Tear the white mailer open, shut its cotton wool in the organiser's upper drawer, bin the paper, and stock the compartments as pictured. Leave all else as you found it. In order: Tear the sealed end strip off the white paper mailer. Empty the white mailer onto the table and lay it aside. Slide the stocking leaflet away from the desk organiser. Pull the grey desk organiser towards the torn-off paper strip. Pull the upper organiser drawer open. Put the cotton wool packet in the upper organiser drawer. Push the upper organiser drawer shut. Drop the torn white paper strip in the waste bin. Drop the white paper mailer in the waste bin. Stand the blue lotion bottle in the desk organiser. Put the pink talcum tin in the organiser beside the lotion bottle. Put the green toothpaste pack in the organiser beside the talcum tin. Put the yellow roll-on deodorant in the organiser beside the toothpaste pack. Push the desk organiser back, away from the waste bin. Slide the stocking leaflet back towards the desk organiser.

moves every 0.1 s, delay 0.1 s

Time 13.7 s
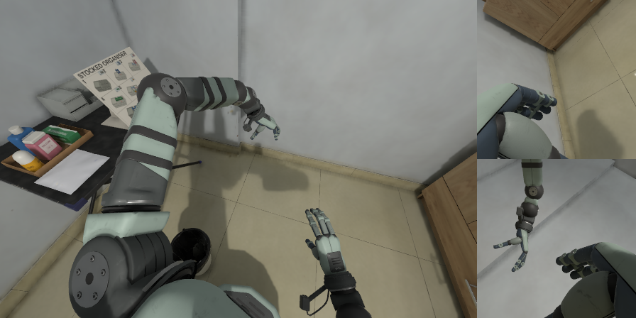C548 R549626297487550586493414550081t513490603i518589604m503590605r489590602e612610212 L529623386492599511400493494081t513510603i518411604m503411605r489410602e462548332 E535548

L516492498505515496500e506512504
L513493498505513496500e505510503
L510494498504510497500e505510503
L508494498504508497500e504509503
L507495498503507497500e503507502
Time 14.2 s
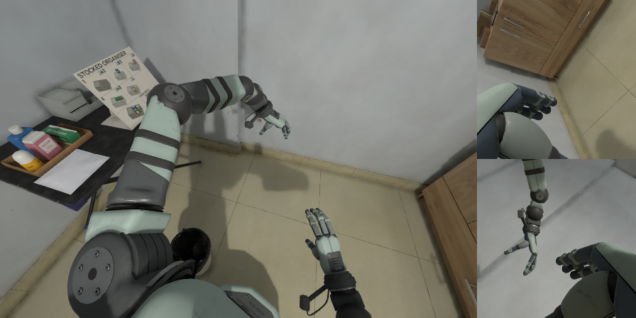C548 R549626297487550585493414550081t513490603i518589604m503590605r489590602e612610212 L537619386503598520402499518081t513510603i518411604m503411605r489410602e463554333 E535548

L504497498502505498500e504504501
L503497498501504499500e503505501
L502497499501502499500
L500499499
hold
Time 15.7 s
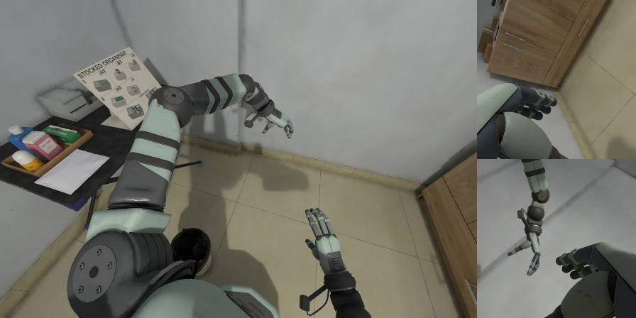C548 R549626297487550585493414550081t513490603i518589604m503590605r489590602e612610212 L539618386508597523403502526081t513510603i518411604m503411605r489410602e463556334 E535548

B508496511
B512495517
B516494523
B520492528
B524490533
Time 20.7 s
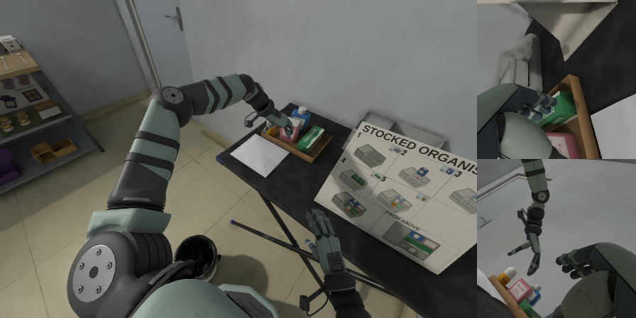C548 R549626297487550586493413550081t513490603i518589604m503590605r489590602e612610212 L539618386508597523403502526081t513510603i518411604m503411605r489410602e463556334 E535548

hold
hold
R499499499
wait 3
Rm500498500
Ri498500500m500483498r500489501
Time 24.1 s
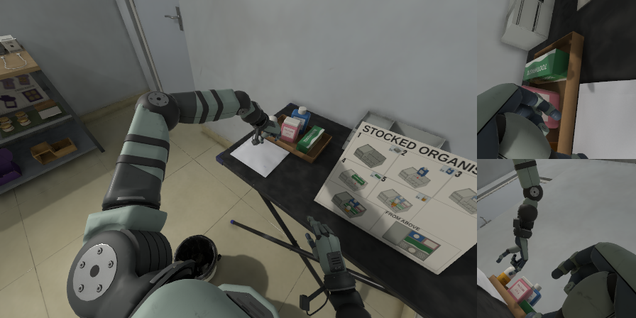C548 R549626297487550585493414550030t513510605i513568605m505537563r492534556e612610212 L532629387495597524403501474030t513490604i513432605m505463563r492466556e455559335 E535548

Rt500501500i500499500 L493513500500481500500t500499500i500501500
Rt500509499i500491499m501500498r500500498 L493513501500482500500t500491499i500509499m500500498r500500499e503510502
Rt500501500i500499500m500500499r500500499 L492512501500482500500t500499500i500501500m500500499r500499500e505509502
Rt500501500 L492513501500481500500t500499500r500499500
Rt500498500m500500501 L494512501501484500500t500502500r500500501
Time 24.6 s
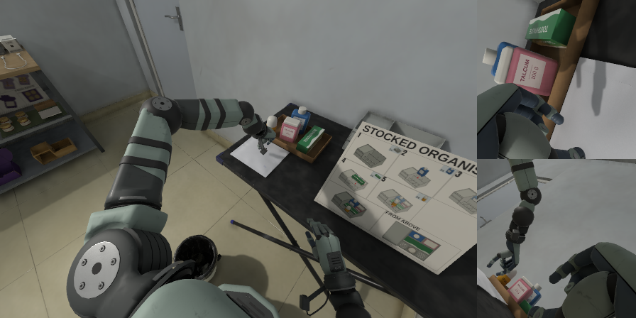C548 R549626297487550585493414550021t513515604i513562605m505537562r492534555e612610212 L528636388487597520418501442022t513485604i513438605m505463562r492466555e455563336 E535548

Rt500499500 L496511500501488500500t500501500
L497511500500493500500
L498512499500497500500
L501508491
L505503480
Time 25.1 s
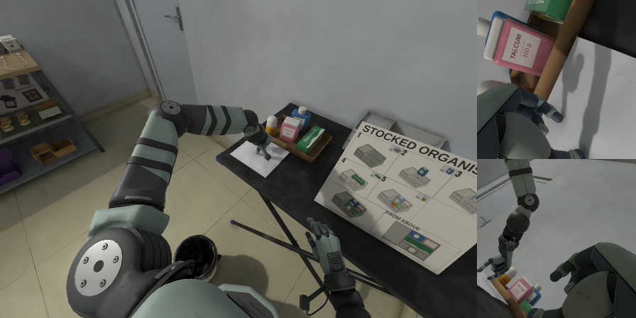C548 R549626297487550585493414550024t513514604i513564605m505537563r492534555e612610212 L527643388484597518429502430024t512486604i513436605m505463562r492466556e459565336 E535548

L506501473
L507501470
L507501470i499499500
L507501470e504501500
L506501470t502501501
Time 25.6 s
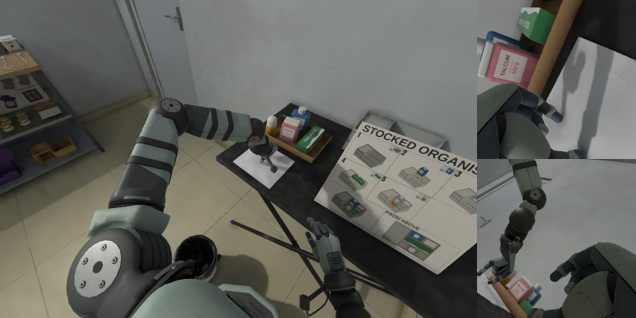C548 R549626297487550586493414550024t513514604i513564605m505537563r492534555e612610212 L530643374484597519429502430024t511485604i512436605m505463562r492466556e460564336 E535548

L506501470t503501501
L507501470t503502501
L507501470
L506501470
L506501470t503502500
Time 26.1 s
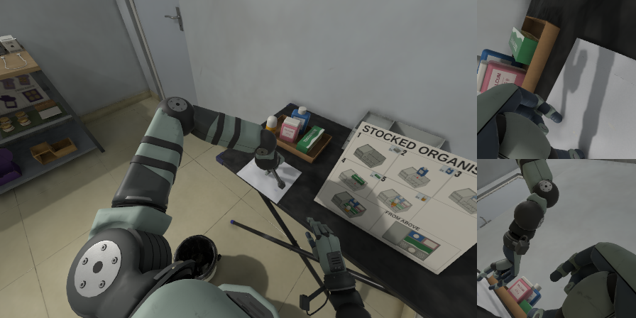C548 R549627297487550586493413550024t513514604i513564605m505537563r492534555e612610212 L534643359484597519429502430024t512485605i512436605m505463562r492466556e464563336 E535548

L506501470i500499501
L507501470t503502500
L506501471i501499500
L505501474t503503500e517502497
L503490482500501499500e508495497
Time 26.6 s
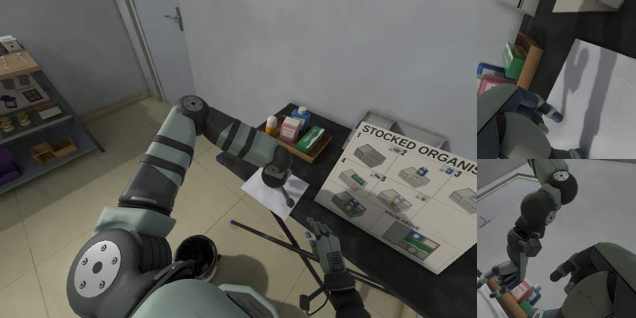C548 R549627297487550586493413550024t513514604i513564605m505537563r492534555e612610212 L538643344484597518429502430024t513486605i513435606m505463562r492466556e473561334 E535548

L499475492t502502500e498478495
L491474498501504495500t500501500i500501500e477479499
L482485498501509490500t498499500e451497506
L476496498501512487500
L475499498501512485500
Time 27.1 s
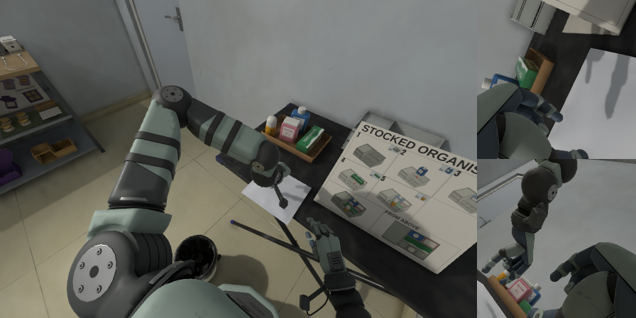C548 R549626297487550586493413550024t513514604i513564605m505537563r492534555e612610212 L533635340496598520423510437026t514487605i513435605m505463562r492466556e464555334 E535548

L476500497501512485500t499499500
L477499497501512486500
L477499498502512486500
L477499499502512485500
L477499499502513485500
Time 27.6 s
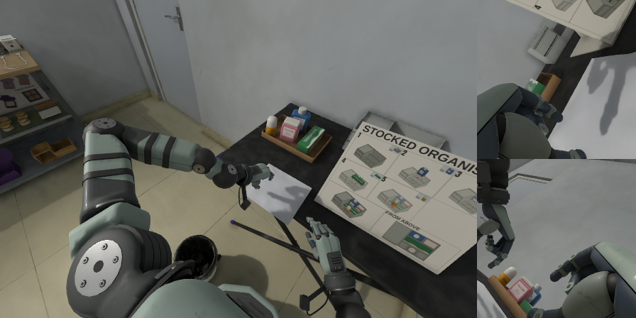C548 R549626297487550585493414550024t513514604i513564605m505537563r492534555e612610212 L522634339527594520417533455025t513486605i513435605m505463562r492466556e424572328 E535548

L477498499502513485500
L477498499502512485500
L478499499502512486500
L485499499502509490500
L494500499
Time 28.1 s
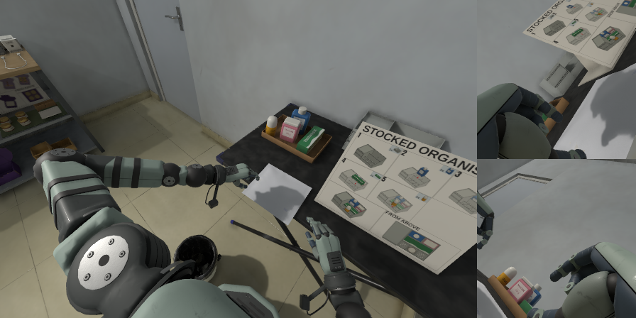C548 R549626297487550585493414550024t513514604i513564605m505537563r492534555e612610212 L511633339555583514421556475025t513486605i513435605m505463562r492466556e403580311 E535548

hold
L501500499500500500500
hold
L500499498
hold
hold
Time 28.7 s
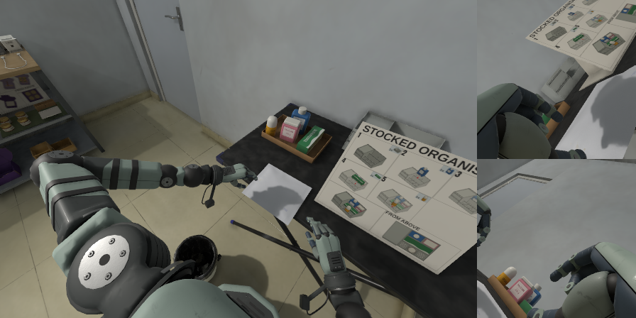C548 R549626297487550585493414550024t513514604i513564605m505537563r492534555e612610212 L511633339557581513422558477025t513486605i513435605m505463562r492466556e402580310 E535548

R501500498
hold
hold
L491499499501505494500
R499501499 L481500499501510488500
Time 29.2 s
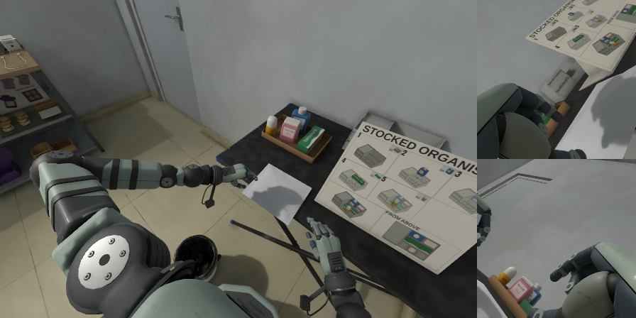C548 R549627297487550585493414550024t513514604i513564605m505537563r492534555e612610212 L510633339558581513423559478025t513486605i513435605m505463562r492466556e402580310 E535548

R496508500499499500500 L477500499501512485500
R493516502499498500500 L479501499502512485500
R492521503499498499500 L484508499502512485500
R491522502498498499500 L489515500502512486500
R491522502498497500500 L494522501502512486500
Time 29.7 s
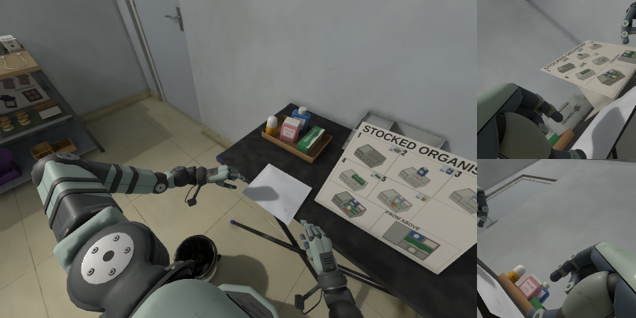C548 R546634298485552584491414551024t513514604i513564605m505537563r492534555e611612214 L501635339579562500439579495025t513486605i513435605m505463562r492466556e402581310 E535548

R492521502498497500500 L498525501502512486500e545536533
R492520502 L500522498502511488500e537545518
R493517501499498500500 L500517497502507491500e525541505
R495509499 L500509498501503495500e513525500
hold
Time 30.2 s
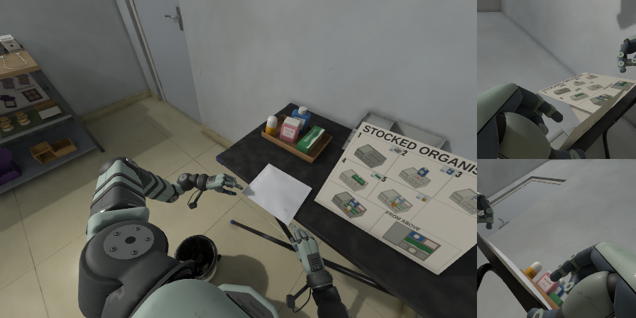C548 R542645299482554582488416553024t513514604i513564605m505537563r492534555e607617217 L499647338588544486456590507025t513486605i513435605m505463562r492466556e421598322 E535548

R500500499
hold
hold
hold
R500500505t500504500i500497500 L508498497t500497500i500503500
R500501512501499500500t500505500i500496500 L516498495500499499500t500495500i500505500e501500500
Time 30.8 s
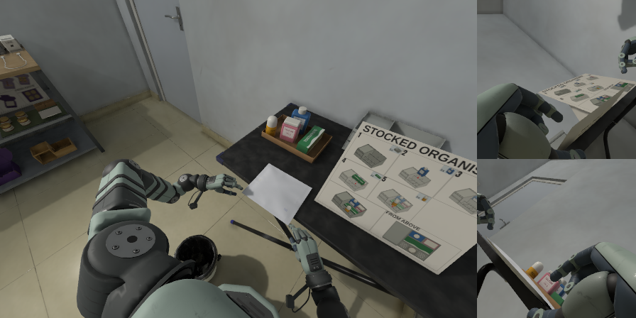C548 R542645299481554582488416553024t513514604i513564605m505537563r492534555e607617217 L500646338589544486457590507024t513486605i513436605m505463562r492466556e422600322 E535548

R500502515502499500500t500505500i500496500 L519498495t500495500
R500503514t500504500i500496500 L518498495500499499500t500495500i500505500
R500502514502500500500t500504500i500496500 L519498495500498499500t500496500i500505500
R500501513t500504500i500496500 L518498495t500496500i500505500
R500501508501499500500t500504500i500496500 L511498497t500495500i500505500
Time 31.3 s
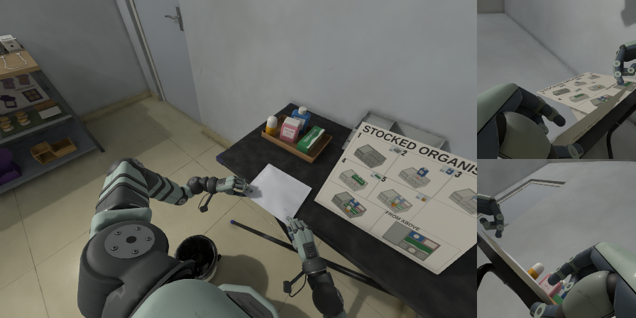C548 R541646308481552583488414550014t513521604i513558605m505537563r492534555e605618223 L510646336590542488458591505014t513479605i513443606m505463562r492466556e424600323 E535548

Rt500504500i500496500 Lt500495500i500505500
Rt500504500i500496500 Lt500495500i500506500
Rt500504500i500495500 Lt500495500i500506500
Rt500504500i500495500 Lt499495500i500506500
Rt499504500i500495500 Lt499495500i500506500
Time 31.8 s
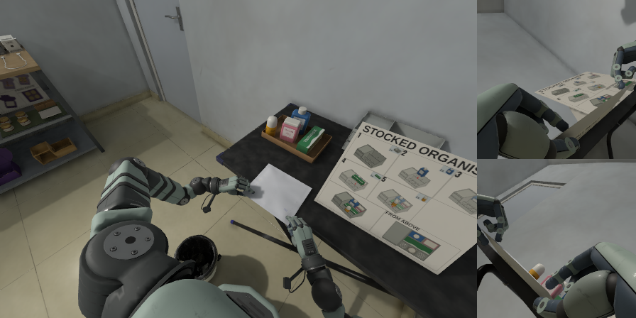C548 R541647309480552583487414550005t513527604i513551605m505537563r492534555e604618224 L512646336590542488458591505003t513472605i513451606m505463562r492466556e425600324 E535548

Rt499504500i500495500 Lt500495500i501506499
Rt500504500i501495500 Lt500495500i501507499
Rt500505500i501495500 Lt500494499i501506498
Rt500505500i501494499 Lt500493499
R500499499t500505500i501494499 Lt501491498i501507498r500500499
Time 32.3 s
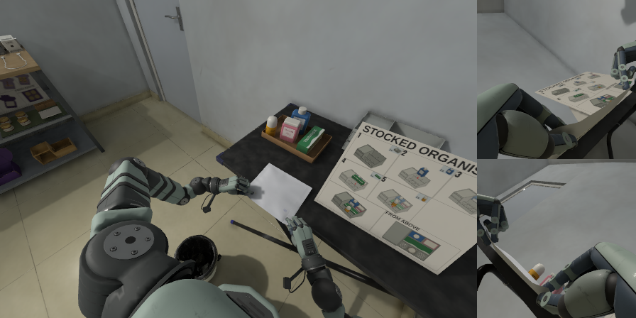C548 R541647309480552583487414550000t513533605i514545606m505537563r492534555e604618224 L512646336590542488458591505000t512469605i514457605m505463562r492466556e425600324 E535548

R500497500499500500500t500506500i501494498 L501498499t502479492i503519492m500500498r500500498
R501488504494499499500t500507499i500497499 L503490504501502503500t504469484i506529483m501500497r500500497
R501479508489498497500t501510497i501491497 L504481509501504506500t505466481i507532480
R501475509487497497500t503522491i504478490m500500497r500501498e517465507 L505476511501505506500m500500497r500500498
R501474509487497497500t505532484i507469482r500500497e517461507 L505476511501505506500t504467482r500500498
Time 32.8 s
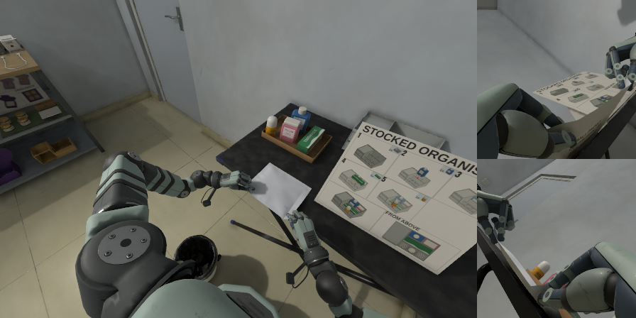C548 R541641312480561577484421559000t512534606i514544606m505537562r492534555e608611226 L513641339587547485454588508000t513467605i514457606m506463559r492466553e423595325 E535548

R501473509487497496500t505535481i507468480e515456509 L505477511502505507500m500500497r500500498
R502474510487496496500m500500497r500500498 L506477512502505507500r500500498
R508477515486496495500r500500498 L513478517502504508500m500500498r500500498
R516482520484495494500m500500497r500500498 L519481523503503511500m500500498r500500498
R520485523482495493500m500500497r500500498 L523482526504503512500m500500498r500499498
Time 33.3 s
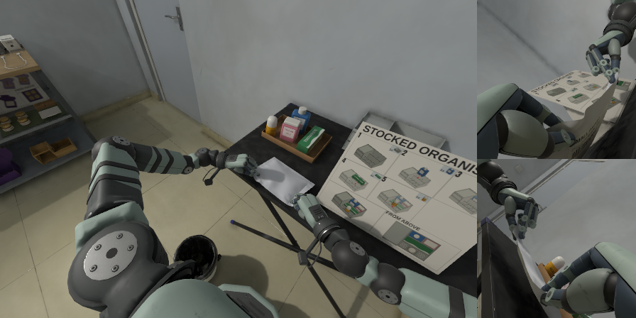C548 R544629319481580557473440575000t509536605i514542605m505537558r492534551e615586231 L518629347578559479443581515000t513466605i514456606m505463555r492466550e422584326 E535548

R520485523482495493500t507532483r500500498 L523482526504503512500m500499498r500499498
R519485522482495493500m500500498r500501498 L522481526504502512500
R520486517482495493500m500500498 L520482525504501512500r500499499
R526489496485497494500 L511486522
R531494474488499495500m500501498r499501499e507485480 L502491519501500502500r500499499
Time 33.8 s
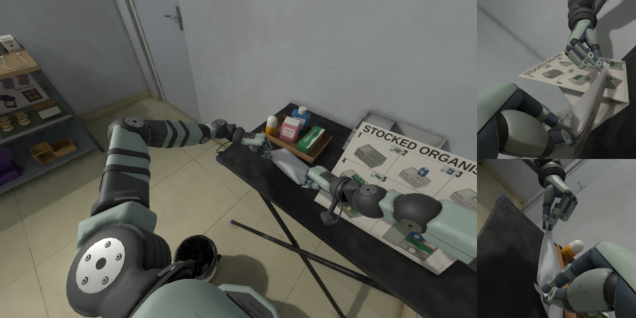C549 R555622329488595527459470586000t506540603i515541605m505537554r492535548e609560239 L529621360562576480428565523000t513466605i514455606m505462553r492465547e434573332 E535548

R532496464490499496500t509524487i504481486 L498492515
R532496463491499496500t509521489i503488491 L498492514500500499500
R533497465491499496500i502490493r500501499 L497489521
R532497468490499495500t506489505i496520510m500497500r500501500 L496487525502498497500
R531497468490499495500t506489504m500497504r500499503 L495487524t498468482
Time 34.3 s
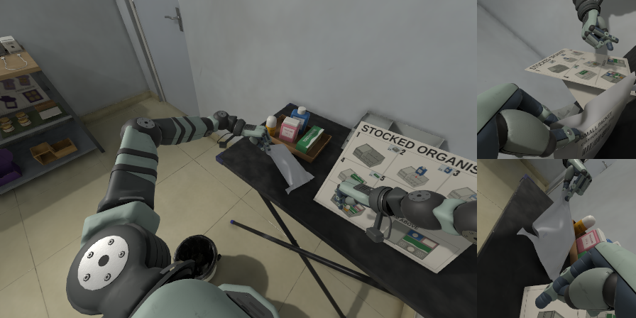C548 R573620311495599510457489589000t507548601i517525597m505540553r491536547e613552226 L528619368561576478427565524000t522467605i514460605m505462553r492464547e439576335 E535548

R530496466490499495500i497516507m500496506r500498506 L493485525501498497500t495467482i506527482
R531496466490499496500m500498506r500498506e503496476 L493485526
R529496470491499496500t506494502m500499505r500499504e503498479 L492484527
R517498482m500500504r500500503 L497486516t489470485i503510492
R506499492498500499500t505494502i499509503 Lt489481490i503512491
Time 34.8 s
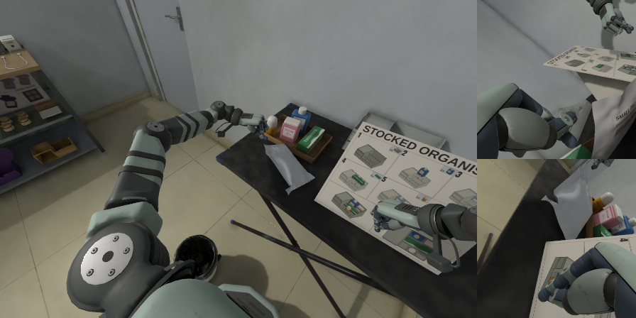C548 R590618293503600493455508589000t507542602i516533602m505537560r491534554e615549211 L527615378563575479429567523000t529452599i517474598m505462553r492464547e445580335 E535548

Lt489484491i503513490
R499499499 L499500498
Rt505500501i500504502m500500499r500500498 Lt484513506i498486506m500501503r500501503
Rm500500497 Lt484508505i498492504m500501505r500502505
Ri501504502r500500498 L500499498t486506503i499494503r500501504
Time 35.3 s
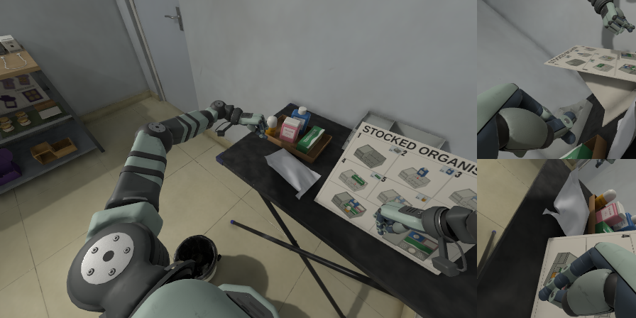C548 R590618292504600492455509589000t507542602i516535602m505537561r491534554e615548210 L526615379563575479429567523000t526455601i516466602m505463555r492465548e445580335 E535548

Rt504499501m500500497r500500498 Lt488508503i499493502m500500503r500500503
Lt488508503i498493501m500500503r500500503
Lt489507504i499493501m500500503
Li498494501m500500503r500501502
Li498494501r500501502
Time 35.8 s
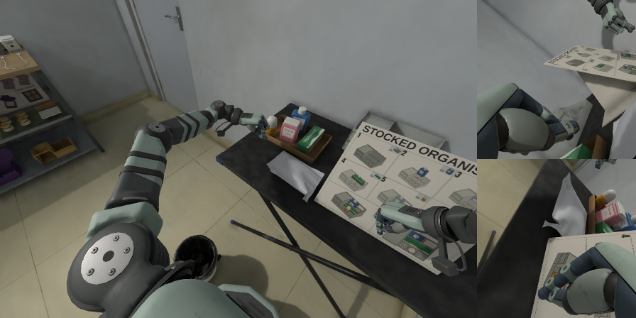C548 R590618292504600492455509589000t507542602i517535603m505537558r491534552e615548210 L526614379563575479429567523000t523460604i515462604m505463560r492466554e445580335 E535548

Rt503499500i501503501 Lt491504501i498495501
Lm500500501r500500501
Ri501503502r500501499 Lt491505500i497495500
Rt502498501 Lt492505501
hold
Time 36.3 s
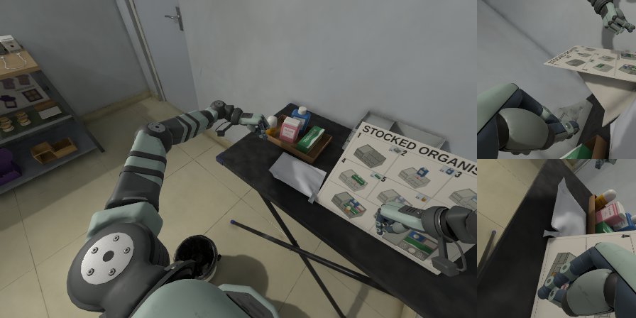C548 R590618292504600492455509589000t508542602i517536603m505537558r491535551e615548210 L526614379563575479429567523000t523460604i515461604m505463562r492466555e445580335 E535548

Lt493505501
Lt493505501i496495501
Li496494501
Li496494501
Lt494505501
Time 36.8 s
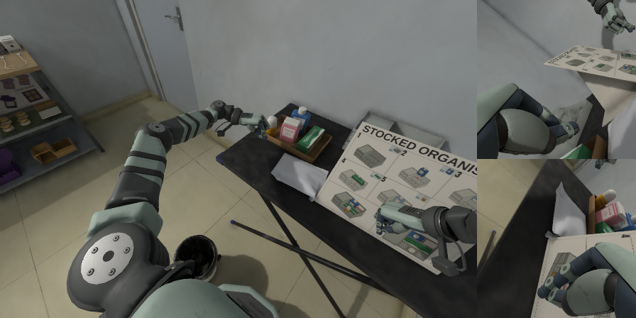C548 R590618292504600492455509589000t508541602i517536603m505537558r491535551e615548210 L526614379563575479429567523000t523461603i515461604m505463562r492466555e445580335 E535548

hold
Li495495501
Lt494504501
Lt495504501m500500499r500500499
Lt495503501i495497500m500500498
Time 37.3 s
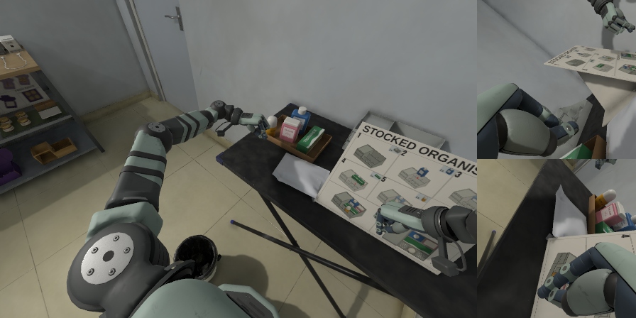C548 R590618292504600492455509589000t508541602i517536603m505537558r491535551e615548210 L526614379563575479429567523000t523461602i514460604m505463562r492466555e445580335 E535548

Lt495502501m500500497r500500498
Lt495503501i495497500r500500498
Lt496504501i495496501r500499498
hold
Ri501502501 Lt496503500
R499499499501500500500i501503501 L499500497500499499500t498503500i495497500m500500499
R495500501505500502500t501492502i500508503r500499501 L495504487500496497500t497508501i494493501m500501500
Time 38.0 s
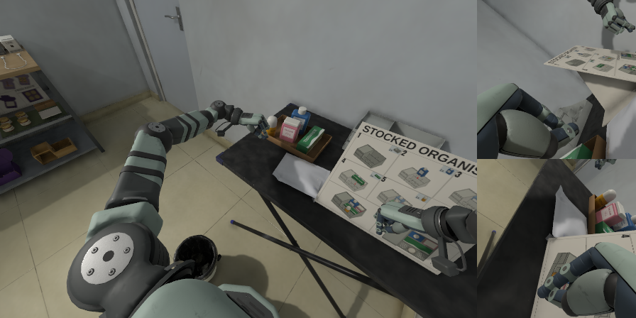C548 R590618292504600492455509589000t508541602i518537604m505537558r491535551e615548210 L526614379563574479429567523000t522463602i514457605m505463559r492465552e445580335 E535548

R490501503509501504500t500480503i499518504m500499503r500499503 L490509476500492495500t498517502i494484501m500500502r500501502
R486503504513502505500t501478502i499527503m500500504r500499504 L486510469500489493500t496522502i494478501m500500503r500501503
R484504505515502506500t502478500i498523500m500500504 L486512466499488493500t496517501i496483500m500500502
R483504506516501507500i498516499r500500502 L487513465499488493500t496509500i497492498m500500502
R483504506516501507500t502493499i498506498 L489514466500488492500t497502500i498499498m500500501
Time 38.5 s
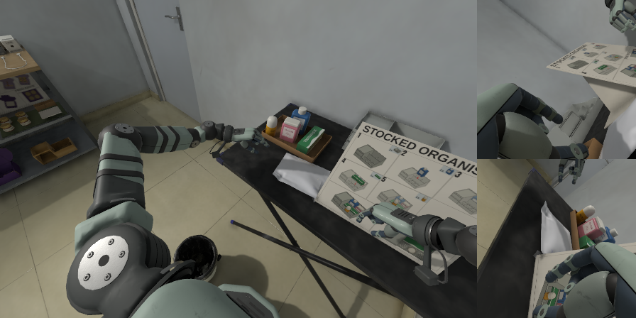C548 R584619296495599513457486589020t509517604i516562607m505537562r491534555e618555205 L521620365574567491434574510024t517485604i511434607m505464562r492466555e428577330 E535548

R483504506516502507500t502498500i498501499 L494516469500489493500
R483504506516502507500 L499517473499490494500
R483504506516502507500i499500500 L505516479499492495500t499499500
R483505506516502506500i499500500 L509515483500493496500t499499500
R483505507516502506500t501500500 L512515486500494496500t499499500
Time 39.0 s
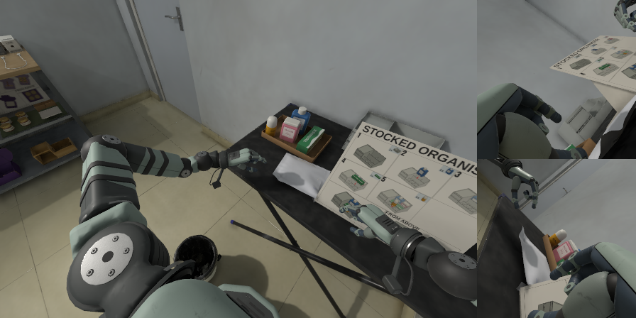C548 R574621301484589542464455582026t511513604i514566606m505537562r491534555e620566200 L520628352581558506442581497025t514486604i511434606m505464562r492466555e418581325 E535548

R482504507516502507500i499500500 L513515488500495496500t499499500e513516506
R482504507516501507500 L514514489500496497500
R482504506516501507500 L512512490500496498500
R483504506517502507500 L507507494
R483504507516502507500 L502502498500499499500
